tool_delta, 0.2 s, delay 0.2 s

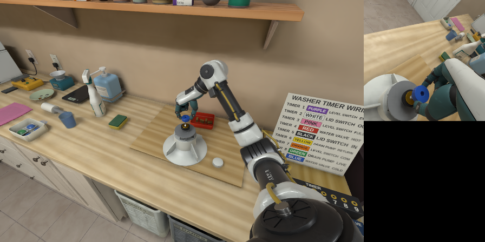R 16 431 534, 0 100 1, -100 0 1, 16, tips 15 25 124, 15 67 125, 7 45 62, -10 43 56, -22 42 51. Base. Head -35 40. Camera 1537, 0 65 76, 100 0 0

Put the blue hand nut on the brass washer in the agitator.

R501501525500501500485t501516496i503484495m500500500r500499500l501499501 B500500500
